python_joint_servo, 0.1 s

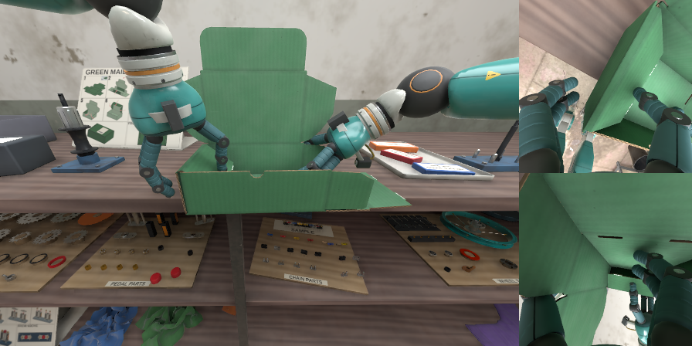R joints 64 58 -54 95 -79 41 36, 551 -78 36, 26 74 -62, -96 15 -22, 78, tips 0 -48 146, 12 47 146, -12 47 147. L joints 91 57 -74 117 -108 79 21, 471 113 52, 27 -5 -96, 47 -86 18, 79, tips 0 49 146, 12 -47 147, -12 -47 147. Torso joints 456. Base. Head 0 25. Camera 197 0 183, 91 0 -42, 0 -100 0
right.servo_j([1.113, 1.006, -0.935, 1.661, -1.384, 0.715, 0.632])
right.gripper.move(0.078)
right.move_thumb(0.000, -0.048, 0.146)
right.move_index(0.012, 0.047, 0.146)
right.move_middle(-0.012, 0.047, 0.147)
left.servo_j([1.581, 0.998, -1.297, 2.039, -1.889, 1.375, 0.372])
left.gripper.move(0.079)
left.move_thumb(0.000, 0.049, 0.146)
left.move_index(0.012, -0.047, 0.147)
left.move_middle(-0.012, -0.047, 0.147)
torso.move(0.456)
base.move(0.000, 0.000, 0.000)
head.move(0.001, 0.438)

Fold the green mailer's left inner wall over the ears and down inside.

right.servo_j([1.108, 1.003, -0.949, 1.665, -1.417, 0.698, 0.634])
right.gripper.move(0.077)
right.move_thumb(0.000, -0.046, 0.146)
right.move_index(0.012, 0.051, 0.147)
right.move_middle(-0.012, 0.046, 0.147)
left.servo_j([1.616, 0.978, -1.373, 1.991, -1.958, 1.349, 0.142])
left.gripper.move(0.070)
left.move_thumb(0.000, 0.043, 0.146)
left.move_index(0.012, -0.042, 0.147)
left.move_middle(-0.012, -0.043, 0.147)
torso.move(0.455)
